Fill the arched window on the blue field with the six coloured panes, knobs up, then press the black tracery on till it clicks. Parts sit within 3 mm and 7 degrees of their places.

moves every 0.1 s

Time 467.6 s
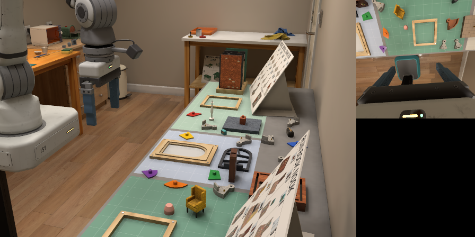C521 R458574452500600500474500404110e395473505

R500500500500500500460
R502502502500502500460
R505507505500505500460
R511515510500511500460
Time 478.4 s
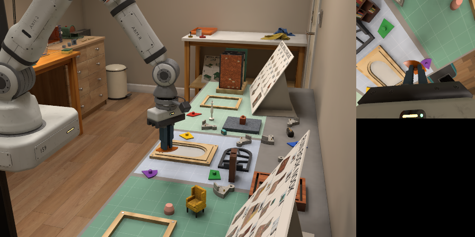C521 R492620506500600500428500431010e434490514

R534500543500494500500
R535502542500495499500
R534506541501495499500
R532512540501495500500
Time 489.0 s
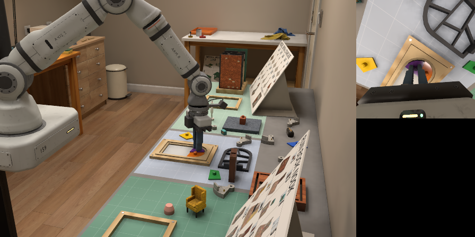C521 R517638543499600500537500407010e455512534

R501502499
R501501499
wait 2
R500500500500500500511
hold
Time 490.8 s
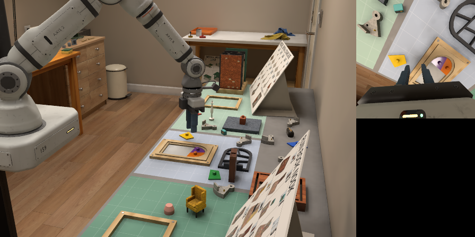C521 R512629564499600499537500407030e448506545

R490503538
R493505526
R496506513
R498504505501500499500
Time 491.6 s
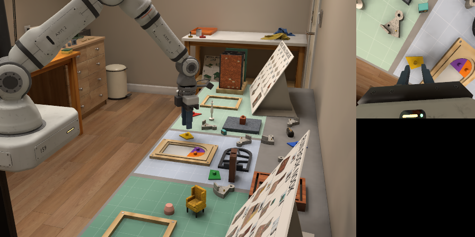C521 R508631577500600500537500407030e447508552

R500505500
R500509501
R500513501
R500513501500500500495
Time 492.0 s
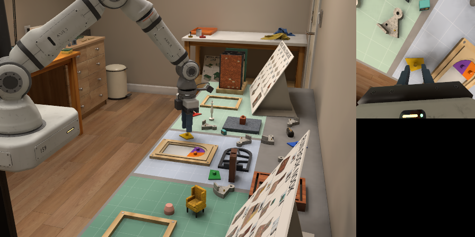C521 R508635577500600500537500407030e449510552

R499513501
R499511501
R500507500
R500504500
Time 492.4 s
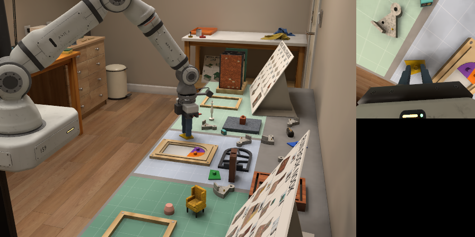C521 R508639577500600500537500407025e450512553

R500502500
hold
R500500500500500500475
hold
hold
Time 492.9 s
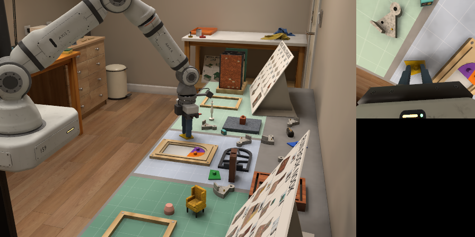C521 R508640577500600500537500407021e451513553

hold
hold
hold
hold
hold
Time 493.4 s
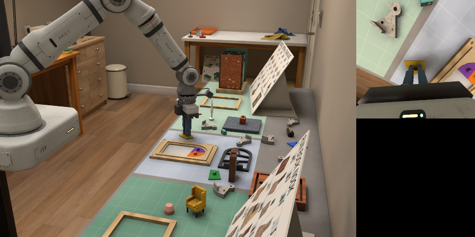C521 R508640577500600500537500407010e451513553

R500493500
R500484499500501500500
R499470495500507500500
R499460488500514500500
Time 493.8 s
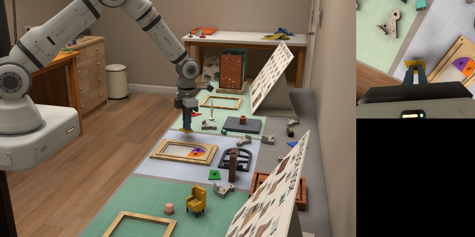C521 R508631576500600500531500405010e448509552

R498460474500519500500
R497469460500521501500
R497483450500521501500
R496494446499521501500
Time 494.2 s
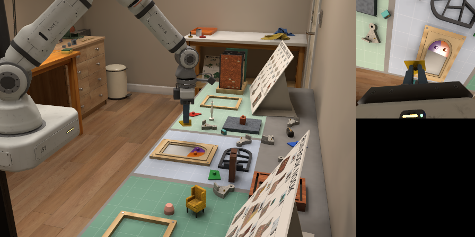C521 R507620558500600501501501400010e442499542

R496506446499520500500
R496516450499520500500
R497528462500519500500
R498536476500517500500
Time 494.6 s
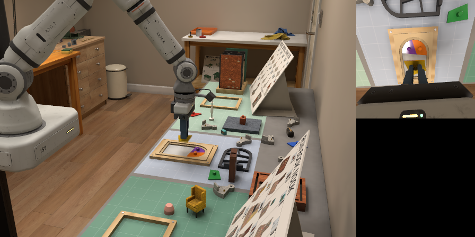C521 R506629540500600501473501404010e445499532

R499531489499512500500
R500520497499506500500
R500509500
R500503500500501499500
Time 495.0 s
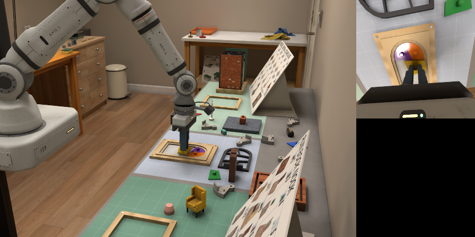C521 R506636538500600500465500406010e450504531

R500501500
R499500500500500500500
hold
R500500500
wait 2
R499500500
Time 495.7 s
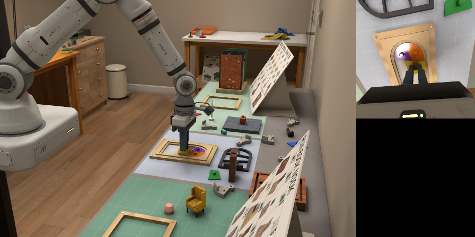C521 R506636538500600500464500407010e450505531

R499501501
R499502501
hold
R500502500
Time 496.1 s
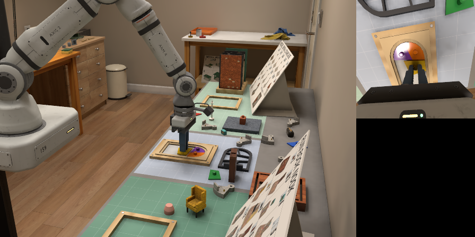C521 R505637538500600500464500407010e450505532

R500503500
R500503500
R500503500
R500502500
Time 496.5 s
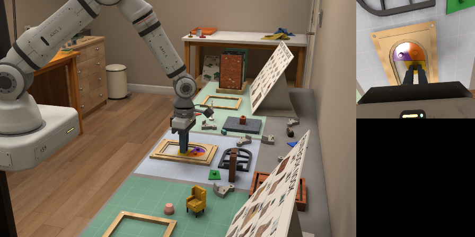C521 R505639538500600500464500407010e451506532

hold
hold
R500500500500500500510
hold
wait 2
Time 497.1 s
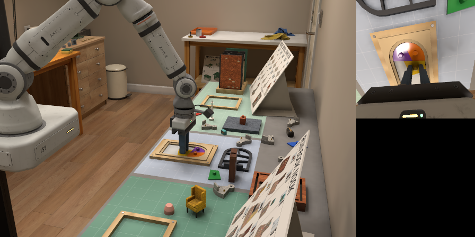C521 R505639538500600500464500407020e451506532

R500499500
R500493500500499500500
R500486500500496500500
R500482499500485500500
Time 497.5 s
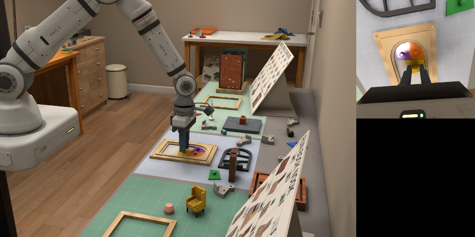C521 R506637538500600500466500406020e450504531

R501481497500474500509
R503481495500469500500
R505482493500468500500
R507484490500468500500
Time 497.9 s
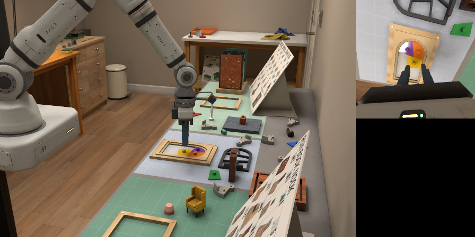C521 R507628536500600500508500400029e446500530

R508487487500468500500
R509490485500468500500
R510492484500468500500
R510494484500468500500
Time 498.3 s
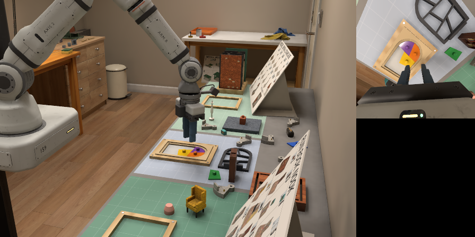C521 R510624531500600500547500412029e445499526

R510495484500468500500
R510497483500468500500
R511498483500468500500
R511499483500468500500
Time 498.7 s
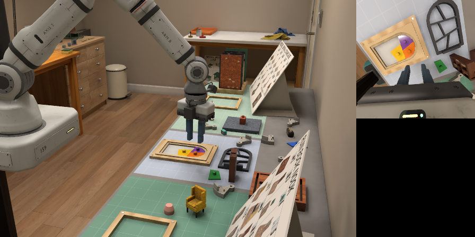C521 R514622524500600500582500443029e447501523

R511499483500468500500
R510500482500468500500
R510501483500468500500
R511501483500468500500
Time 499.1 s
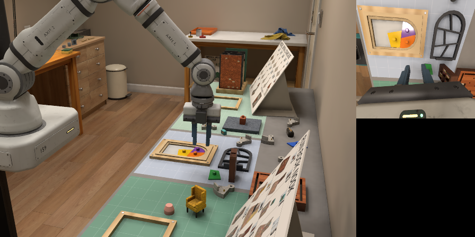C521 R519622516500600500600500492029e449503519

R511501483500468499500
R510503483500468499500
R510505483500468500500
R510506484500468500500
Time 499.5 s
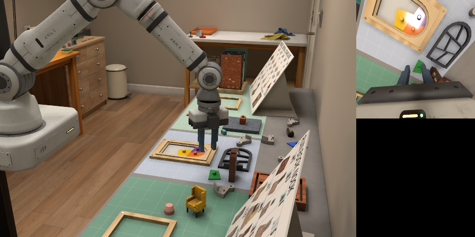C521 R523623510500600500594500533029e452507515

R510508485500468500500
R508510486500468500500
R507513488500468499500
R505513492500473499500
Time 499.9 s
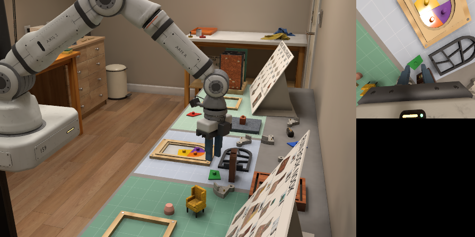C521 R528628503500600500565500576029e455512512

R502512496500479500500
R501508499500487500500
R500503500500494500500
R500500500500498499500
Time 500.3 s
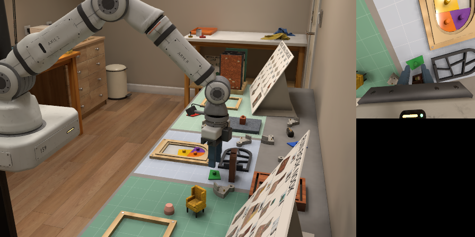C521 R528631502500600500547500588029e457514511

hold
R500500500500500500500
R499500500
R499501500
R500504500
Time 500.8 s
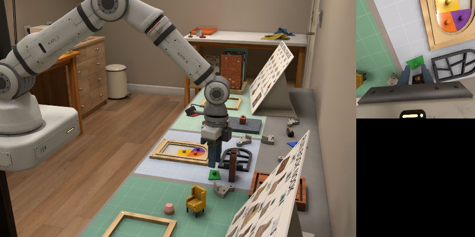C521 R528631502500600500546500589029e457514511

R501509499
R501512499
R501513499500500500495
R501512500
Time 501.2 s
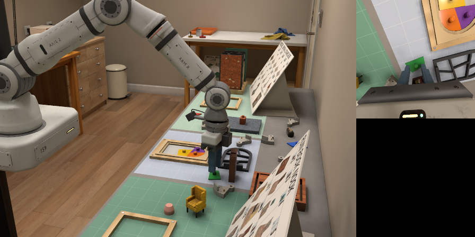C521 R529636501500600500546500589029e459517511

R500511500
R500507500
R500504500
hold
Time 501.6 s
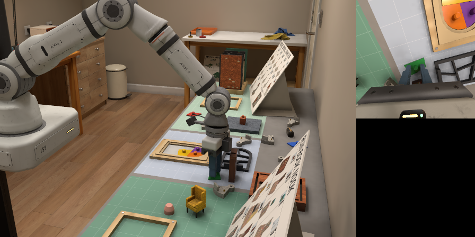C521 R529639501500600500546500589024e460520511

hold
R499500500500500500475
hold
hold
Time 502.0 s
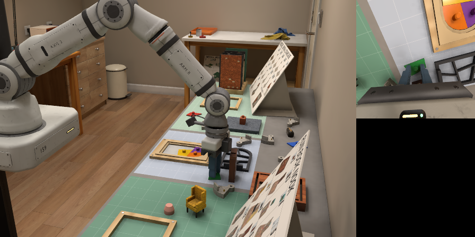C521 R529640501500600500546500589024e460520511

hold
hold
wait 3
R500499500500500500519
hold
